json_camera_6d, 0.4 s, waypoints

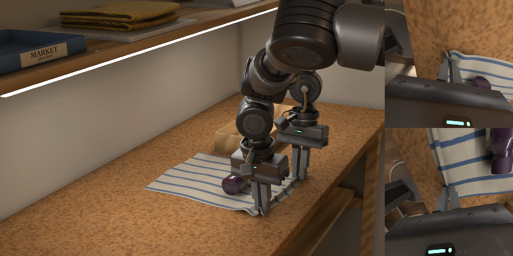R 254 108 1303, -3 98 22, -83 -14 53, 8. L 148 162 1160, 12 89 44, -83 -15 54, 6. Base. Camera 560, -4 -94 -33
{"right": {"position": [0.254, 0.108, 1.303], "rotation": [-0.550, 0.167, -0.818, -0.835, -0.145, 0.531], "gripper": 0.008}, "left": {"position": [0.148, 0.162, 1.160], "rotation": [-0.546, 0.427, -0.721, -0.829, -0.149, 0.540], "gripper": 0.006}, "base": [0.000, 0.000, 0.000]}

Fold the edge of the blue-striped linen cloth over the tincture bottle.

{"right": {"position": [0.251, 0.109, 1.306], "rotation": [-0.551, 0.168, -0.817, -0.834, -0.148, 0.532], "gripper": 0.007}, "left": {"position": [0.145, 0.165, 1.163], "rotation": [-0.545, 0.427, -0.721, -0.829, -0.151, 0.538], "gripper": 0.005}, "base": [0.000, 0.000, 0.000]}
